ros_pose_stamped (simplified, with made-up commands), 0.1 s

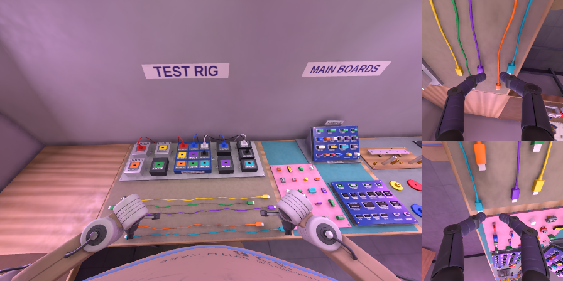R 236 -291 860, 9 -28 -95, 99 -7 12, 24, tips 0 -21 146, 0 20 147. L 223 309 859, 8 39 -92, -98 -12 -13, 24, tips 0 21 146, 0 -20 147. Base. Head 0 48. Camera 92 0 1490, 67 0 -74, 0 -100 0
right_pose: {position: {x: 0.2359, y: -0.2905, z: 0.8601}, orientation: {x: 0.729, y: 0.667, z: -0.062, w: 0.137}}
right_gripper: {position: 0.0240}
right_thumb: {thumb_x: 0.0000, thumb_y: -0.0210, thumb_z: 0.1463}
right_index: {index_x: 0.0000, index_y: 0.0196, index_z: 0.1466}
left_pose: {position: {x: 0.2227, y: 0.3092, z: 0.8595}, orientation: {x: -0.742, y: 0.639, z: 0.100, w: 0.177}}
left_gripper: {position: 0.0235}
left_thumb: {thumb_x: 0.0000, thumb_y: 0.0206, thumb_z: 0.1462}
left_index: {index_x: 0.0000, index_y: -0.0195, index_z: 0.1465}
base: {forward: 0.0000, left: 0.0000, turn_left: 0.000}
head: {pan: 0.002, tilt: 0.839}

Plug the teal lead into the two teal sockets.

right_pose: {position: {x: 0.2137, y: -0.2912, z: 0.8533}, orientation: {x: 0.698, y: 0.697, z: -0.105, w: 0.128}}
right_index: {index_x: 0.0000, index_y: 0.0202, index_z: 0.1467}
left_pose: {position: {x: 0.1920, y: 0.3196, z: 0.8516}, orientation: {x: -0.710, y: 0.665, z: 0.156, w: 0.172}}
left_gripper: {position: 0.0231}
left_thumb: {thumb_x: 0.0000, thumb_y: 0.0203, thumb_z: 0.1461}
left_index: {index_x: 0.0000, index_y: -0.0193, index_z: 0.1465}
base: {forward: 0.0000, left: -0.0001, turn_left: 0.000}
